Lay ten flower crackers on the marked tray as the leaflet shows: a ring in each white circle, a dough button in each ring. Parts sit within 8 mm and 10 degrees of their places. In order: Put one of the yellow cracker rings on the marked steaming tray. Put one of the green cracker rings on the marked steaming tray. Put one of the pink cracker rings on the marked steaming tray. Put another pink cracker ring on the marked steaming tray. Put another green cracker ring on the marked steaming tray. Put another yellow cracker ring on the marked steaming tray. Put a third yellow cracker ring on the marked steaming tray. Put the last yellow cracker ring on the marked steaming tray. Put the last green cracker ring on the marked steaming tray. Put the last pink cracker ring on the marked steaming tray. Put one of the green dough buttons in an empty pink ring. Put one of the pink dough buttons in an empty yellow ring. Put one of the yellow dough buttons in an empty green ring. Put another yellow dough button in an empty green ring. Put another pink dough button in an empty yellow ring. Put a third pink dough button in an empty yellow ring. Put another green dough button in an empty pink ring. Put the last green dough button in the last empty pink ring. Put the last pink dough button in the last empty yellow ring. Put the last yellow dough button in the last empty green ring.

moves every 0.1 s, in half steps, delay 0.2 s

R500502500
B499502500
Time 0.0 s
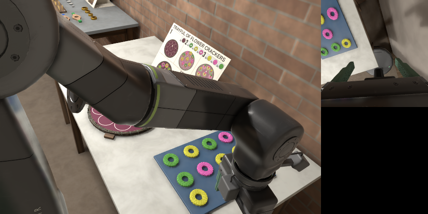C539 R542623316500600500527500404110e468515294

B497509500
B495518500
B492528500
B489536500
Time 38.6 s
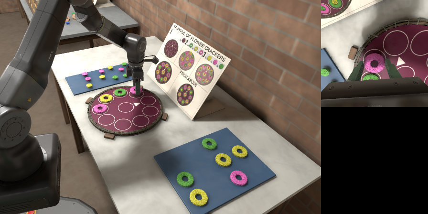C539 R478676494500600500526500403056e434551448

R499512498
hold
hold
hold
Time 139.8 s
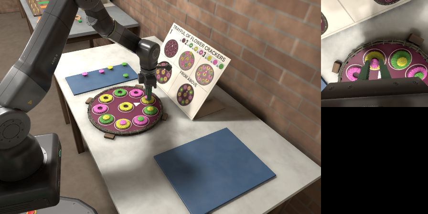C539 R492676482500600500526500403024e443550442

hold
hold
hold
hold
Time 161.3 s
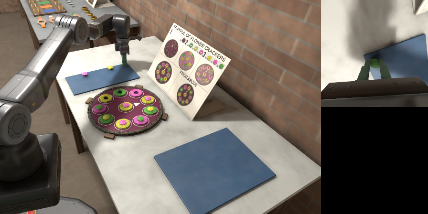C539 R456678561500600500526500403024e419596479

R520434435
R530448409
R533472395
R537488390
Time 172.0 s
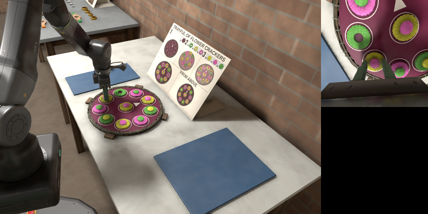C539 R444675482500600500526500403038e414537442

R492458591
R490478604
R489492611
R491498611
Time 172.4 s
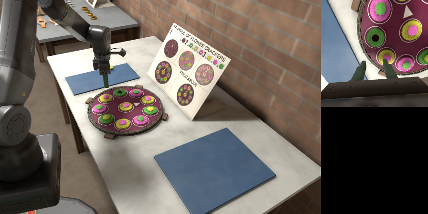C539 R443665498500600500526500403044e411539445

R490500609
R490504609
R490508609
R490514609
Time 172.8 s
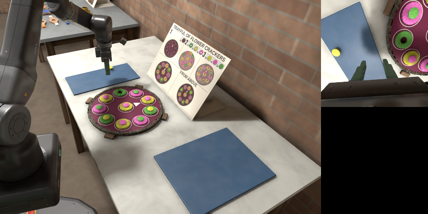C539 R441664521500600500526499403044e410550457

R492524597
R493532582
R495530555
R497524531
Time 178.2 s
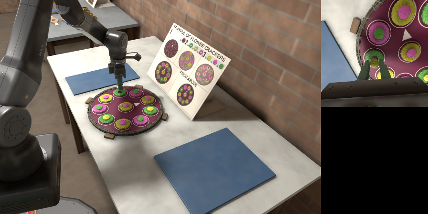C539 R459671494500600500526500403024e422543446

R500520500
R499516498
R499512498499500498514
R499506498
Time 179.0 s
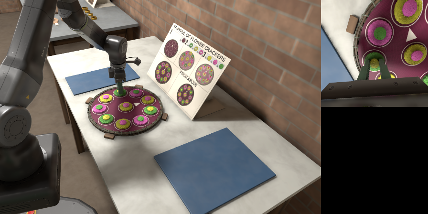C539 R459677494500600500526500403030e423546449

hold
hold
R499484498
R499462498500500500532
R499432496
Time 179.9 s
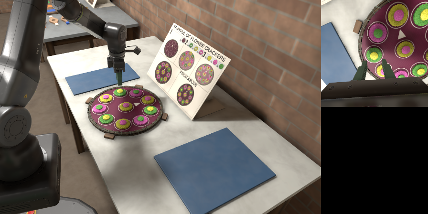C539 R458658493500600500526500403059e419536438

R472422449
R460450428
R452480413
R452496413
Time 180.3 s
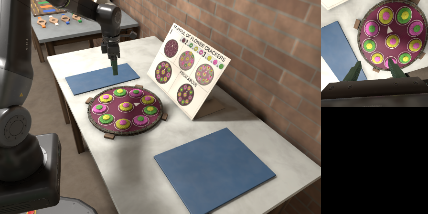C539 R453641483500600500526500403070e412525423

R458500424
R470502445
R482502464
R491502482
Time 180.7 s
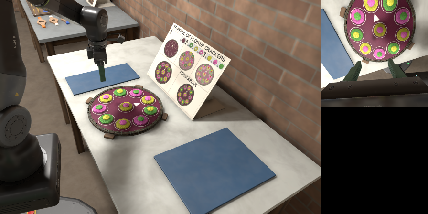C539 R444641467501600500526500403070e406520411

hold
hold
hold
hold
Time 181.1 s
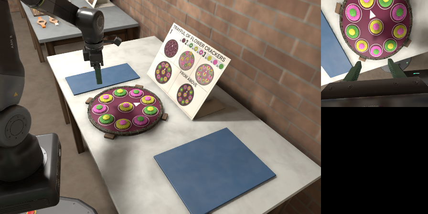C539 R443641465500600500526500403070e406519409

hold
hold
hold
hold
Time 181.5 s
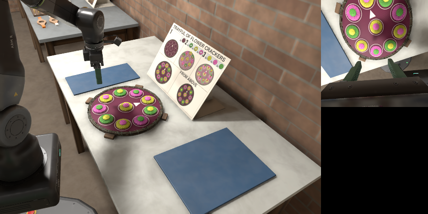C539 R443641465500600500526500403070e406519409

hold
hold
hold
hold
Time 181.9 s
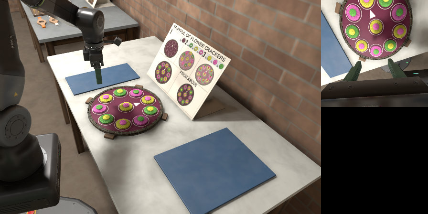C539 R443641465500600500526500403070e406519409

done
